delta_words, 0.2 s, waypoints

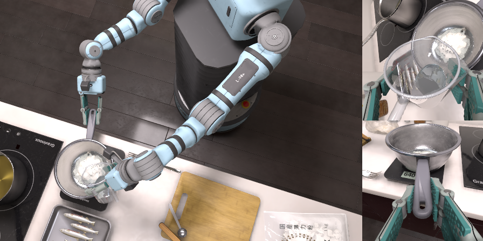R -301 1110 281, -5 50 -87, -100 0 6, 25. L -240 1010 62, -69 72 -13, 48 58 66, 82. Camera 1189, 0 97 24, 100 0 0

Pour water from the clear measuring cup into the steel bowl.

R down 1 tipaway 0 close 5 L right 14 up 2 near 7 tipaway 6 ccw 7 tipleft 2 close 10
